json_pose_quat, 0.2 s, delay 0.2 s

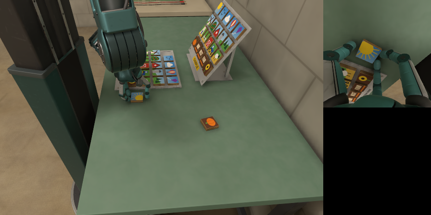R 92 91 837, 0 0 -100, -97 -25 0, 49, tips 0 -65 153, 14 8 151, -15 9 152. Base. Camera 338 -499 1378, -14 71 -69, 98 21 1
{"arm": {"position": [0.092, 0.091, 0.837], "rotation": [0.000, 0.791, -0.611, 0.001], "gripper": 0.049, "thumb": [0.000, -0.065, 0.153], "index": [0.014, 0.008, 0.151], "middle": [-0.015, 0.009, 0.152]}, "base": [0.000, 0.000, 0.000]}

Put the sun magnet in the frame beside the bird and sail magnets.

{"arm": {"rotation": [0.001, 0.791, -0.612, 0.001], "gripper": 0.043, "thumb": [0.000, -0.055, 0.154], "index": [0.014, 0.008, 0.152], "middle": [-0.015, 0.008, 0.152]}}
